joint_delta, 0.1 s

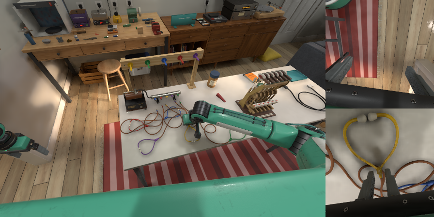R joints 41 45 -69 113 39 -79 60, 521 -198 26, 30 2 -95, -6 100 1, 22. L joints -20 71 8 107 69 -83 13, 406 562 76, 0 0 -100, 0 100 0, 110. Torso joints 701. Base. Head -6 52. Camera 129 -6 691, 61 -6 -79, -10 -99 0

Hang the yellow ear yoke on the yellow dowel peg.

R496496498490493508498500 B500500500 E501501
